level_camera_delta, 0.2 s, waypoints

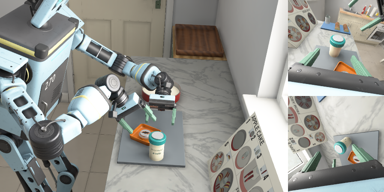R 17 838 1173, 61 79 -4, -78 61 9, 100. L 97 918 1315, -10 41 -91, -99 1 12, 100. Camera 1045, 2 52 85, 100 -3 0

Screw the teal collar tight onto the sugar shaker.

R487492493499500486500 L501489511506500500500
